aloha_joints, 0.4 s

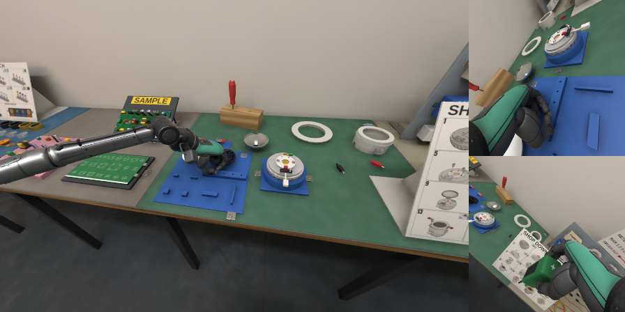R joints 146 82 -74 86 97 -110 -1, 405 -477 1195, 0 2 -100, 98 18 0, 37, tips 15 18 124, 23 70 125, 6 70 126, -10 43 56, -22 42 51. L joints 94 60 -88 104 84 -47 -1, 566 163 798, 0 0 -100, -70 72 0, 0, tips 18 -35 106, 19 -54 108, 7 -44 68, -10 -40 60, -21 -40 55. Torso joints 153. Base. Head 11 27. Camera 198 16 1199, 74 16 -66, 18 -98 -5
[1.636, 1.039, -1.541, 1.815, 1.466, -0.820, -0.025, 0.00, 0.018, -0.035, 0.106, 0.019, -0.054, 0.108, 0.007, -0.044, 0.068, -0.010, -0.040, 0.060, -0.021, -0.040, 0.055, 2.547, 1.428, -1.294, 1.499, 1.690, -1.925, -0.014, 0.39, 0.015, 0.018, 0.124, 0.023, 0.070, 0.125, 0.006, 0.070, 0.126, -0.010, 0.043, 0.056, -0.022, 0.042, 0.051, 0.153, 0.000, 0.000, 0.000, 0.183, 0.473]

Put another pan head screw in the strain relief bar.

[1.664, 1.037, -1.532, 1.831, 1.475, -0.851, -0.006, 0.00, 0.018, -0.039, 0.104, 0.020, -0.050, 0.107, 0.007, -0.044, 0.067, -0.010, -0.041, 0.059, -0.021, -0.041, 0.054, 2.549, 1.425, -1.292, 1.496, 1.690, -1.928, -0.014, 0.23, 0.015, 0.035, 0.121, 0.023, 0.063, 0.124, 0.005, 0.062, 0.123, -0.010, 0.044, 0.056, -0.021, 0.041, 0.051, 0.153, 0.000, 0.000, 0.000, 0.182, 0.474]
